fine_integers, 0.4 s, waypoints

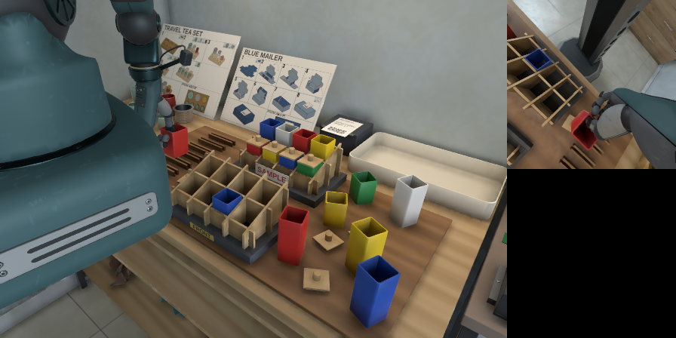R 368 331 161, 60 13 -79, -77 -14 -62, 0, tips 19 58 116, 24 67 100, 3 70 106. Base. Camera 19 -326 498, 57 64 -51, 75 -67 0
36771,33148,16062,-19723,16361,-5471,0,1932,5754,11642,2373,6702,10017,320,6974,10605,0,0,0

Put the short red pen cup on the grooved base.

35131,24732,15392,-19792,16128,-5420,0,2062,6496,11170,2353,6572,10019,328,6856,10600,0,0,0
